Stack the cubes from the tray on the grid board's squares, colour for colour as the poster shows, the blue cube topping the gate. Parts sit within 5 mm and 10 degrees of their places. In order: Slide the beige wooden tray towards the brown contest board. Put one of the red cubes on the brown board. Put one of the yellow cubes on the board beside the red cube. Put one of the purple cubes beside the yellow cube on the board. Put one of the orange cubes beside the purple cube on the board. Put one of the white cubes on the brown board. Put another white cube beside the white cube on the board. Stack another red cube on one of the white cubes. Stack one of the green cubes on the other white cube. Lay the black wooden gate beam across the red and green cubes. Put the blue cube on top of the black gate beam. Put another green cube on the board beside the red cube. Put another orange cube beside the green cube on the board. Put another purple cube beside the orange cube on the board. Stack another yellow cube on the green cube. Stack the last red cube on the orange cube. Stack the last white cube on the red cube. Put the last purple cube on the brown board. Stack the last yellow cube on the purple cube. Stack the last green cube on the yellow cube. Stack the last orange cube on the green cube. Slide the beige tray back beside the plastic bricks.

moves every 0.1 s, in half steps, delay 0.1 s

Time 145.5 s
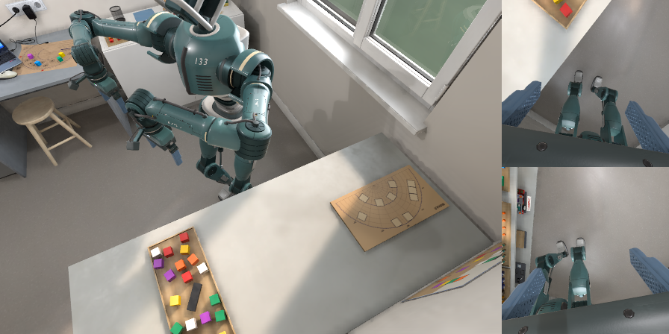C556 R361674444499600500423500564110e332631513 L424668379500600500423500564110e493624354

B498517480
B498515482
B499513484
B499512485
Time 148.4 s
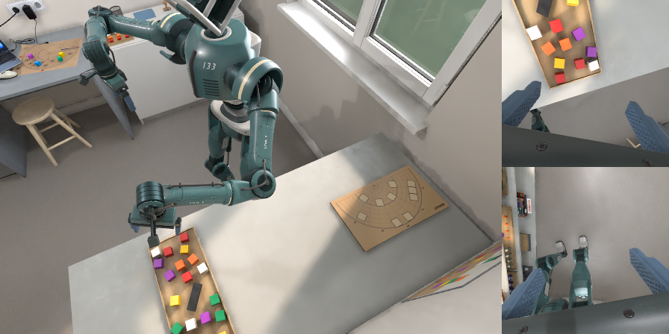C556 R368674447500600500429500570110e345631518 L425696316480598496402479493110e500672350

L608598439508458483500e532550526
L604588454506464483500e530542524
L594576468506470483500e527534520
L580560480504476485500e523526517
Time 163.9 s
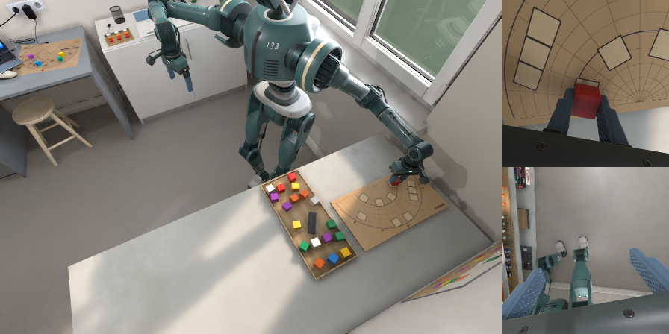C556 R420674472499600500429500570110e398631543 L648750396500600499400500495029e613688463

L500514500
L500514500
L500510500
L500506500
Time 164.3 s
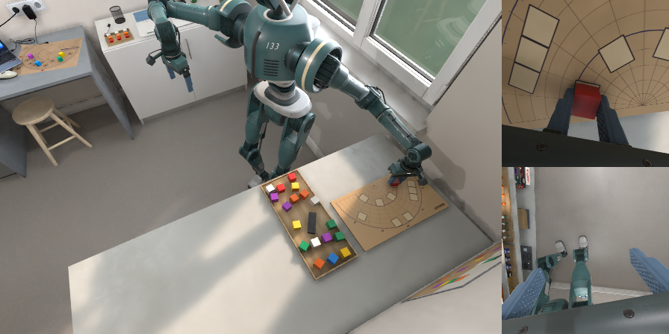C556 R420674472499600500429500570110e398631543 L648753396500600499400500495029e612689462

hold
L500502500
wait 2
L500500500500500500513
hold
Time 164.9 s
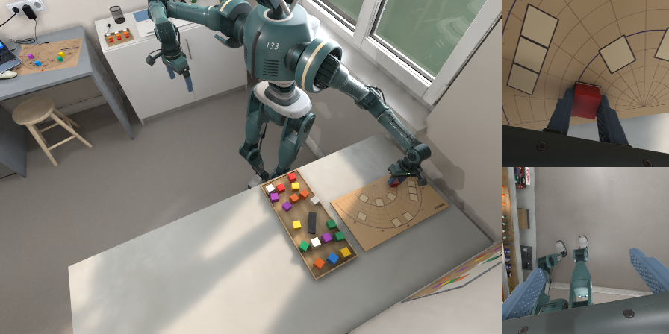C556 R420674472499600500429500570110e398631543 L648754396500600500400500495030e612689462

hold
hold
hold
hold
L500482500
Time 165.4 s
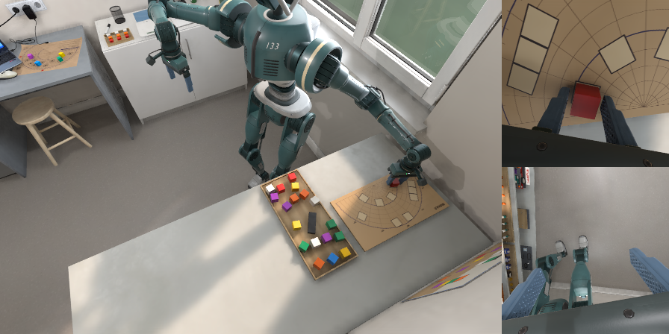C556 R420674472499600500429500570110e398631543 L648754396500600499400500495042e612689462

L496460501
L482440501
L459430498
L431442498
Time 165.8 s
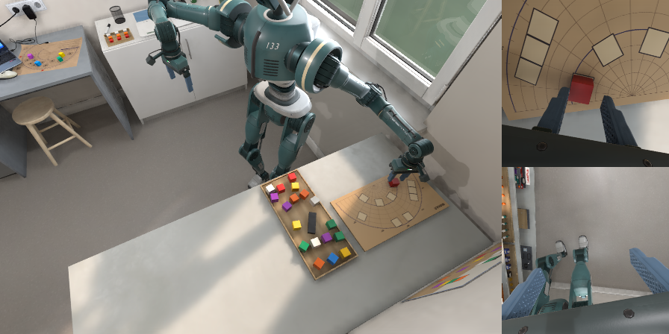C556 R420674472499600500429500570110e398631543 L644742396500600499400500495042e613687466

L406464496
L393484498502502502500
L390492496
L388498496500502502500
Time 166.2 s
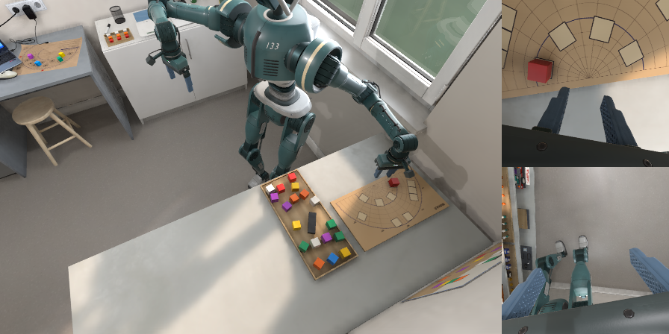C556 R420674472499600500429500570110e398631543 L625737396501600500400501496042e610688469

L388500496
L388502496
L390504496
L390506496500502500500
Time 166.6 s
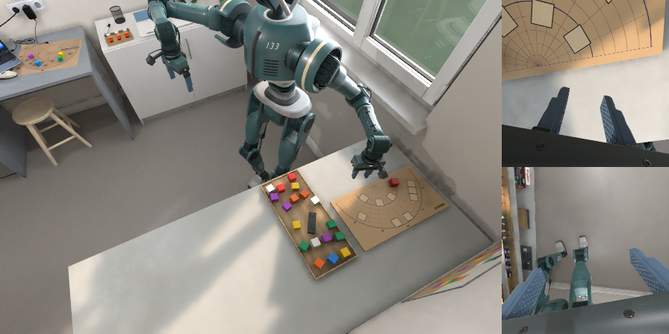C556 R420674472499600500429500570110e398631543 L599737395501600500400501497042e604695469

L392508496e485522478
L392508496e500512470
L392508496500502502500e510504458
L390510496e512504446
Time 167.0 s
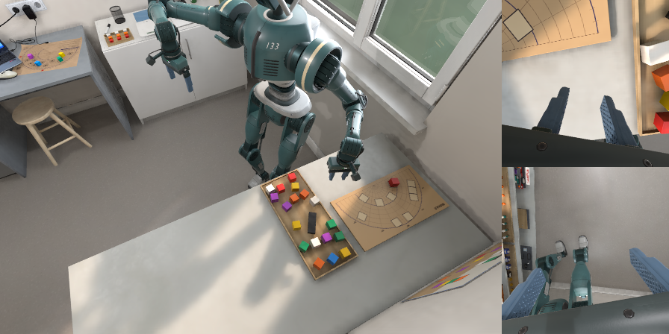C556 R420674472499600500429500570110e398631543 L576739394502600500400502498042e603699463

L391512498e503512439
L393514498e479528440
L394516497500502502500
L402520496
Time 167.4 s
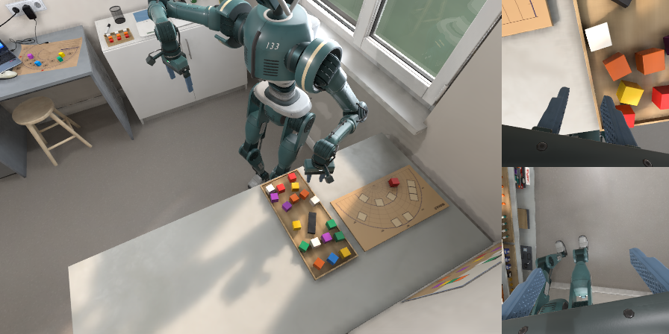C556 R420674472499600500429500570110e398631543 L556742394502600500400502498042e602702453

L417522496
L443522498
L467520499
L486512500
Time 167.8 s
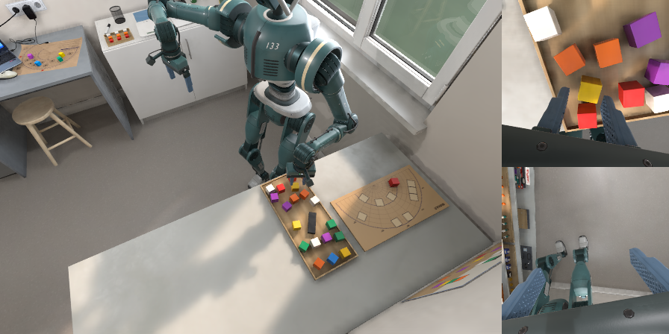C556 R420674472499600500429500570110e398631543 L540746393501600500400501498042e592708445

hold
L500500500
hold
L500502500
L500510500500498500500
L502518498500496500500
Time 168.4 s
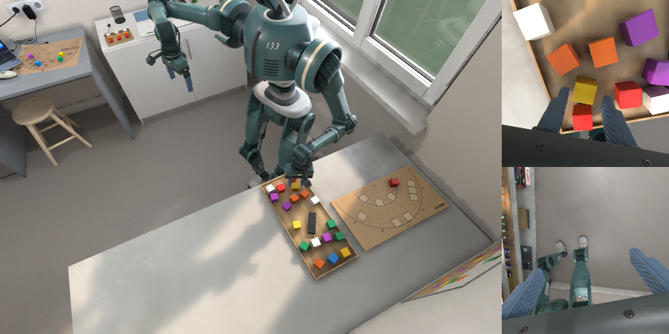C556 R420674472499600500429500570110e398631543 L539748393501600500400501498042e590709445

L502528498500496500500
L500534500
L500528502
L500516500
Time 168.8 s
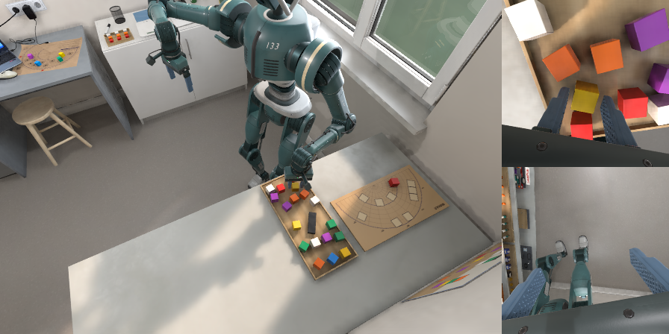C556 R420674472499600500429500570110e398631543 L539754393501600500400501496042e590709447

L500508500
L500502500
hold
L500500500500500500479
